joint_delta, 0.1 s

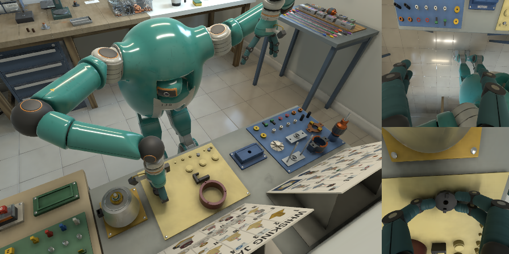R joints 108 73 -89 113 -89 73 63, 472 -217 -1, 0 0 -100, -100 -1 0, 31, tips 0 -25 129, 12 24 130, -12 23 130. L joints 110 116 -38 135 -43 108 -32, 259 314 274, 0 0 -100, 0 -100 0, 126, tips 0 75 145, 12 -74 147, -12 -74 147. Torso joints 389. Base. Camera 849 -295 709, -61 32 -72, 46 89 1

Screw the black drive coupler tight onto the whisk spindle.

R499500500500499499500485t500505499i500496499m500496499
